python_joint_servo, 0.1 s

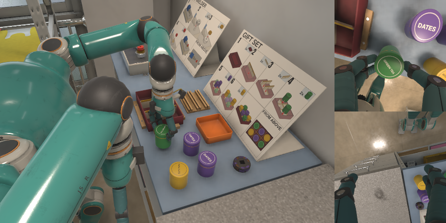R joints 119 108 -56 135 130 -104 -28, 292 -294 1071, 0 0 -100, 0 100 0, 126, tips 0 -75 146, 12 74 147, -12 74 147. L joints 116 43 -70 110 -81 93 28, 407 3 943, 0 0 -100, 43 -90 0, 47, tips 0 32 145, 12 -33 146, -12 -32 146. Torso joints 404. Base. Camera 338 -568 1517, 11 75 -65, 99 -14 0
right.servo_j([2.085, 1.880, -0.974, 2.354, 2.260, -1.811, -0.488])
right.gripper.move(0.126)
right.move_thumb(0.000, -0.075, 0.146)
right.move_index(0.012, 0.074, 0.147)
right.move_middle(-0.012, 0.074, 0.147)
left.servo_j([2.029, 0.746, -1.229, 1.916, -1.410, 1.622, 0.497])
left.gripper.move(0.047)
left.move_thumb(0.000, 0.032, 0.145)
left.move_index(0.012, -0.033, 0.146)
left.move_middle(-0.012, -0.032, 0.146)
torso.move(0.404)
base.move(0.000, 0.000, 0.000)

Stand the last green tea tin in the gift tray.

left.servo_j([2.066, 0.762, -1.195, 1.903, -1.358, 1.660, 0.488])
left.gripper.move(0.033)
left.move_thumb(0.000, 0.009, 0.138)
left.move_index(0.012, -0.014, 0.142)
left.move_middle(-0.012, -0.014, 0.142)
